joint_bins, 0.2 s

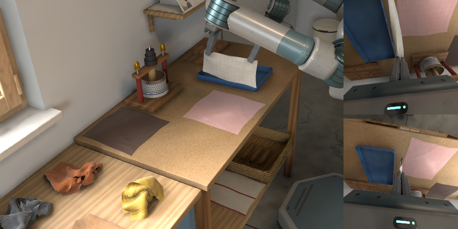R joints 112 8 -91 125 -93 90 -63, 465 48 185, 41 0 -91, 0 100 0, 2. L joints 118 18 -111 97 97 -71 75, 668 47 182, 30 0 -95, 1 100 0, 2. Torso joints 598. Base. Camera -173 1593 990, 48 -69 -54, -85 -53 -7

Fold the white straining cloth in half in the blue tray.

127 143 127 133 126 128 119 4 124 115 131 112 130 126 125 0 128 128 128 128
